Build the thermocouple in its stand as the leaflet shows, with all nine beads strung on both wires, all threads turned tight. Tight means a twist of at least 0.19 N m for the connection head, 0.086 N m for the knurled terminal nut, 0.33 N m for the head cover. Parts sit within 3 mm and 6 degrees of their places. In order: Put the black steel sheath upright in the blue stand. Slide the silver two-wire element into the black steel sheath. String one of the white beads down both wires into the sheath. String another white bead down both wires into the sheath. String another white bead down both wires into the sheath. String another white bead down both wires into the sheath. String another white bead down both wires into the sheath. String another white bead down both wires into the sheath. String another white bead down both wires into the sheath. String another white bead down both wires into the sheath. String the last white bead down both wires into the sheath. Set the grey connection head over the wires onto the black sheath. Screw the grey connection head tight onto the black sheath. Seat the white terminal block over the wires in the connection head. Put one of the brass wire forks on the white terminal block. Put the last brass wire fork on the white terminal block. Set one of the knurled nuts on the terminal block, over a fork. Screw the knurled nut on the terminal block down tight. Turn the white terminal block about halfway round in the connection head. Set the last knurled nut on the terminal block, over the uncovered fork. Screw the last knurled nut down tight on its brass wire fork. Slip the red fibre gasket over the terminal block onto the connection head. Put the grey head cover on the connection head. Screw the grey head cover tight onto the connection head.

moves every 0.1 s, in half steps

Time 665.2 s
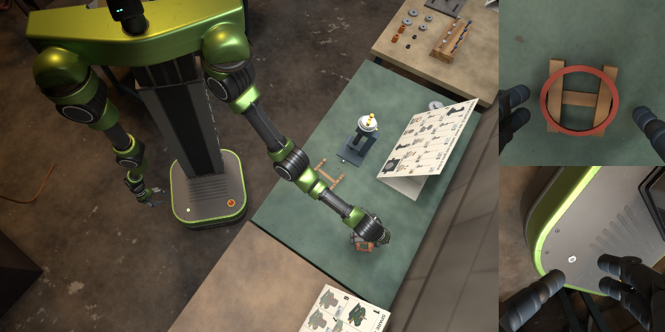C566 R368907379552584514543460581030t500476645i512523647m488523646e374772385 L618816305500600500600500490094t500556645i512445647m488445647e535744361

L498518502
hold
L498500502
Lt500495500i500504500m500504500
Lt500494500i500505500
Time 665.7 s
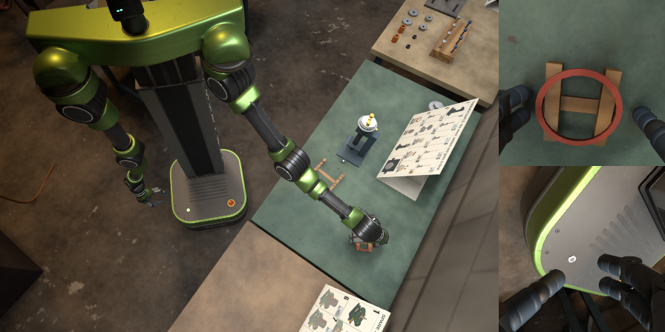C566 R368907379552584514543460581030t500476645i512523647m488523646e374772385 L618818305501600500600499490093t500556645i512445647m488445647e536743361

Lm500505500
Lt500494500i500505500m500505500
Lt500494500i500505500m500505500
Lt500494500i500505500m500505500
Lt500494500i500505500m500505500
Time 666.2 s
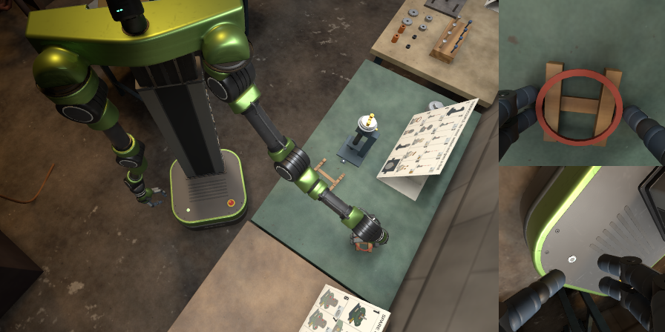C566 R368907379552584514543460581030t500476645i512523647m488523646e374772385 L618818305501600500600499490076t500546645i512453647m488453647e535743361

Lt500495500i500505500m500505500
Lt500499500i500501500m500501500
Lt500496500i500503500m500502500
Lt500492500i500505500m500505500
hold
Li500506500m500506500
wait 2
L498480502
L498462504
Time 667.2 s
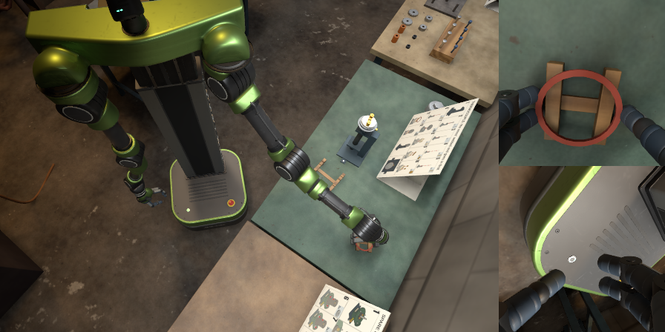C566 R368907378552584514543460581030t500476645i512523647m488523646e374772385 L618817305501600500600499490071t500543645i512455647m488454647e535743361

L498438522500498500500
L498420546500494500500
L498406578500490500500
L498400602500486500500
L497398618502484502500
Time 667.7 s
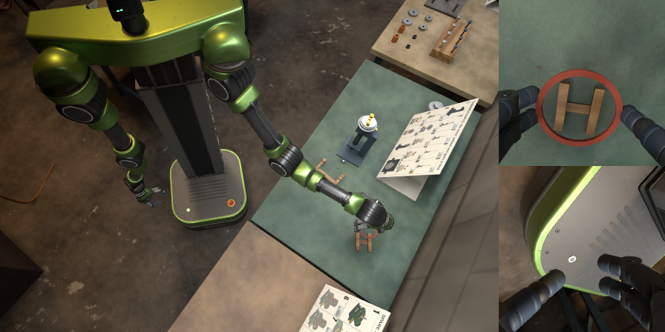C566 R368907378552584514543460581030t500476645i512523647m488523646e374772385 L619802315501600499600499495071t500543645i512455647m488454647e531751368

L496396624502482502500
L496394626502480502500
L498394628500480500500
L498394628500480500500
L498396628502480502500
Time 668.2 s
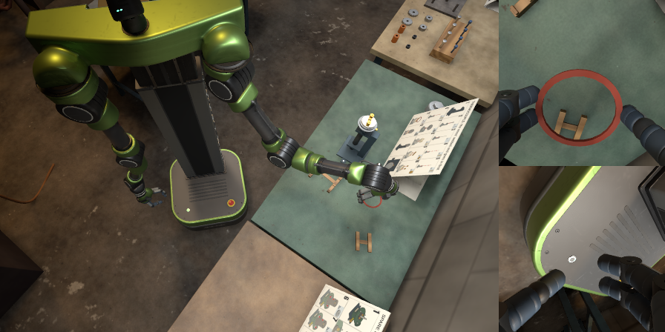C566 R368907379552584514543460581030t500476645i512523647m488523646e374772385 L618781341501600499600499508071t500543645i512455647m488454647e530756379

L498394626502478502500
L498394626502478502500
L498394626502476502500
L498394628502476502500
L497398632502474500500
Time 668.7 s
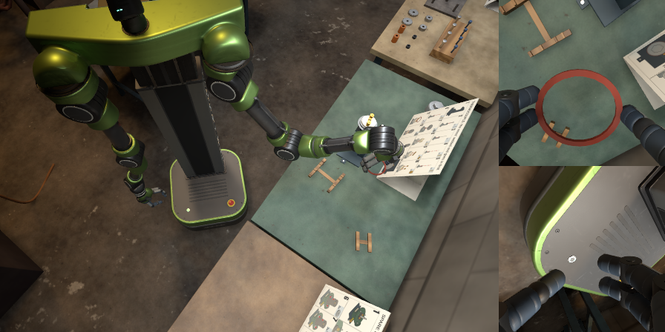C566 R368907379552584514543460581030t500476645i512523647m488523646e374772385 L618757369500600499597500526071t500543645i512455647m488454647e535754386

L499404637502474500500
L498418642502472500500
L498432648500470502500
L495456650500470502500
L496480646500470500500
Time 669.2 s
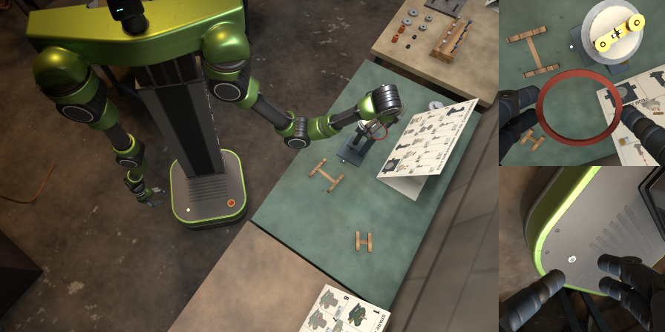C566 R368907379552584514543460581030t500476645i512523647m488523646e374772385 L619743396500600499590500543071t500543645i512455647m488454647e544750396

L496508626502474500500
L496528598502480500500
L498536562502488500500
L497534532
L497524512
